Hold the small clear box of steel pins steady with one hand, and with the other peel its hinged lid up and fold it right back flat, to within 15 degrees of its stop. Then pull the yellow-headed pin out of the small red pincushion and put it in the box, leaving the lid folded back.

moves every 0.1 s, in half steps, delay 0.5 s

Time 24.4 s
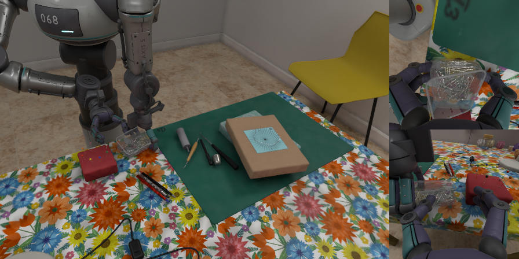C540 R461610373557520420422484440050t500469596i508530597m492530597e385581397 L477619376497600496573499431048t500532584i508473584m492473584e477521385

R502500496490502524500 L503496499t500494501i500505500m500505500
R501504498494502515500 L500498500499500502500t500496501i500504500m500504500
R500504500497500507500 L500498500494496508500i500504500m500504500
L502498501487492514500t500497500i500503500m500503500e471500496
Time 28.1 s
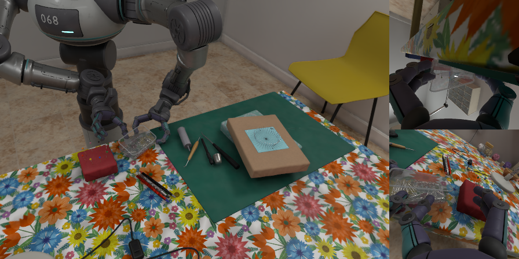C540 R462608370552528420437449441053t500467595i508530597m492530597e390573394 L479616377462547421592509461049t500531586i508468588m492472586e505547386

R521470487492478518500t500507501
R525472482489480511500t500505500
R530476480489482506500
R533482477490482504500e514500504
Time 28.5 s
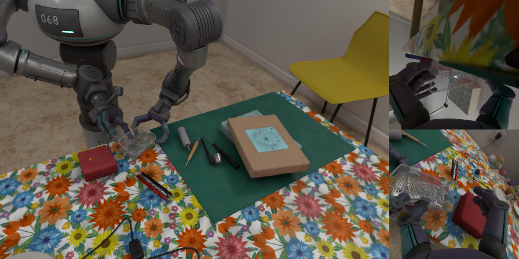C540 R466606369559536428462434435058t500461596i508530597m492530597e392565392 L479616377462547421592509461049t500531586i508469587m492472586e505546386

R536492476490482504500e513514505
R533502477490480504500e521516507
R530510480491480505500e523520507
R527514483492482503500
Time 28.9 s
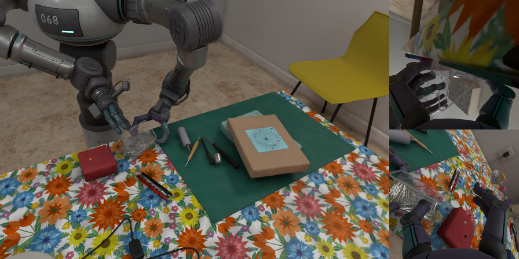C540 R471600366565541436482426435052t500467596i508530597m492530597e395555391 L479616377462547421592509461048t500531586i508469587m492473586e505546386

R517510490495490502500
hold
hold
hold
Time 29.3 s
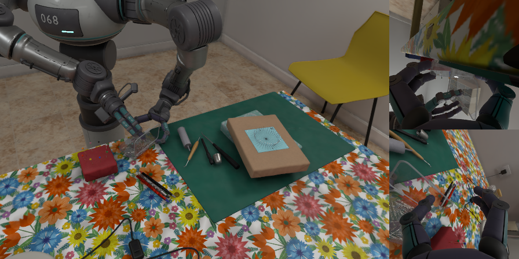C540 R479598361572538443494420440051t500469596i508530597m492530597e399556393 L479616377462547421592509461048t500531586i508469587m492473586e505546386

R507506499e500524504
R511514494e501546509
R509516493e504548510
R507516494e503544512
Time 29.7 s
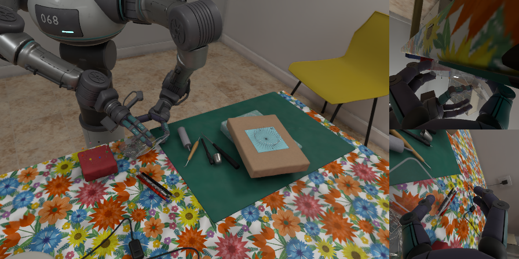C540 R483600359576538447501418442051t500469596i508530597m492530597e402559394 L479616377462547421592509461048t500531586i508469587m492473586e505546386

R506514496e503538514
R503510497e504526510
R503506499e501516507
Re500510504
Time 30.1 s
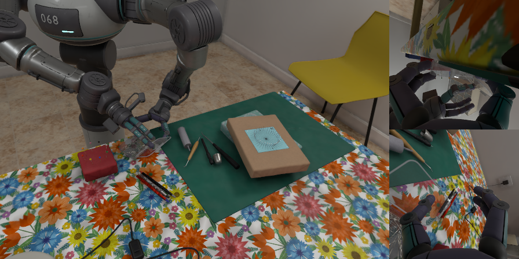C540 R484601358576538447501418442050t500469596i508530597m492530597e402564395 L479616377462547421592509461048t500531586i508469587m492473586e505546386

hold
hold
R497490501 L501498503i500503500m500501500
R494482504 Lt500499500i500501500
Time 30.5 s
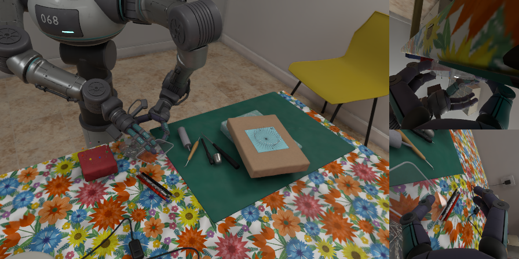C540 R485604357576538447501418442050t500469596i508530597m492530597e403572397 L479616377462547421592509461048t500531586i508469587m492473586e505546386

R485474511 L503498503t500501500i500500501m500499500
R473470519501502498500t500497500i500503499m500503499 L504496506t500501501i500499501m500498501
R459476526507508494500t500494500i500506499m500506499 L505496509i500499501
R449484528514516488500t500491500i500509500m500509500 L507498514t500502502i500499501m500497502
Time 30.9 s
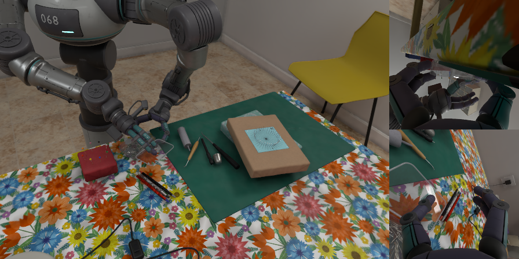C540 R485605357576538447500418442050t500469596i508530597m492530597e403573398 L479616377462547421592509461048t500531585i508469587m492473586e505546386

R450492527518520488500t500489500i500511500m500511500 L510496517t500504504i500497503m500496503
R453498524518522488500t500491500i500510500m500510500 L512488518499500502500t500504504i500496503m500496503
R456500523517522485500t500494500 L509470515501510507500t500502503i500498502m500497503
R457502521517520485500 L508452508505520513500t500499500i500503498m500501498
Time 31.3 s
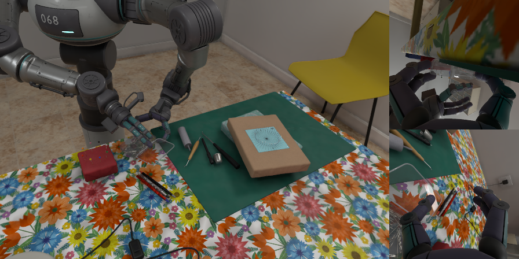C540 R482600359576537447500418442051t500468596i508531597m492531597e397571395 L480615377462547421592509461050t500531586i508468588m492473586e505546386

R457502521519520486500 L508440497513520525500t500492494i500508495m500505495
R457502521518520488500 L507434488525516539500t500489494i500510494m500508495
R457502521516522487500 L506444481537504550500t500489495i500510496m500510497
R457502521517522485500e472530521 L503460477549492558500t500494497i500510497m500510498
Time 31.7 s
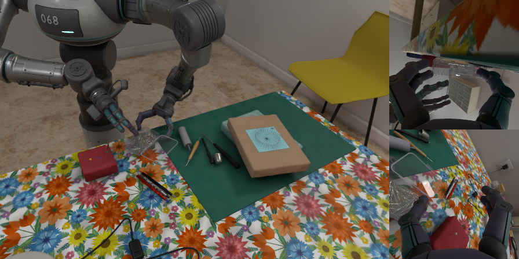C540 R471598365571538441485426434073t500457596i508542597m492542597e386575394 L482614381462547421592510461057t500535589i508464591m492468589e507546387

R462504519519520486500e476530520 L496470474557484561500t500494499i500510499m500510499
R466504514518520488500e481524518 L490476472562480559500t500492500i500510500m500510500
R473506508518520488500 L485480470566476558500t500491500i500510500m500505500
R479508504516522487500 L479482467571472558500t500492500i500505500m500505500
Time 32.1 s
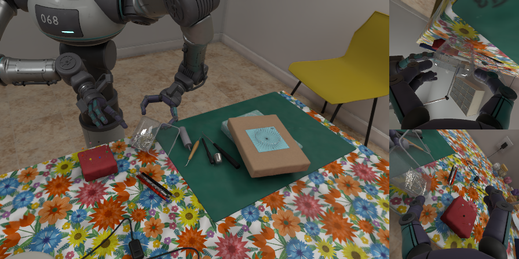C540 R462598369566539436467438429079t500455596i508545597m492545597e378580397 L483602381443545432582531452046t500529587i508471587m492472586e501532388

R486510498516522487500 L475488468574472557500t500497500i500501500m500501500
R492512494519520486500 L472492469573470553500t500503499i500502499m500504499
R496514490519520486500 L471494466574470551500t500504500i500502500m500501500
R499514487516522487500 L471496462577470550500t500499500m500502500
